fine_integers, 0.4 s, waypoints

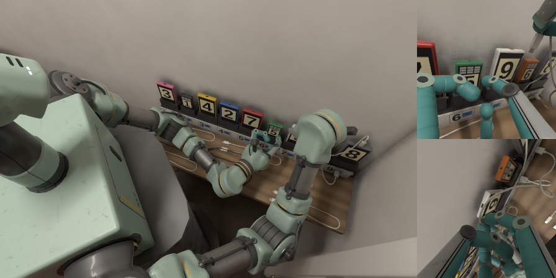R 607 -23 1044, 41 34 -85, -75 -40 -52, 13, tips 0 28 101, 7 1 141, -8 1 141. L 558 30 951, 96 28 -8, 26 -71 65, 9, tips 0 0 147, 16 -10 108, -17 -10 108. Base. Camera 206 -245 1705, 17 45 -88, 90 -44 -5
60707,-2263,104369,-22529,13013,-2545,1293,0,2815,10067,743,83,14060,-774,72,14076,55816,3050,95120,18615,10155,19076,950,0,-22,14655,1635,-954,10841,-1651,-960,10791,0,0,0

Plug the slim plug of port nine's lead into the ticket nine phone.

62613,-321,105264,-23059,10149,-3769,26,0,2806,10074,-259,-24,13550,228,-21,13569,55822,3047,95115,18615,10156,19075,1020,0,-42,14645,1648,-977,10891,-1639,-959,10778,14,8,9
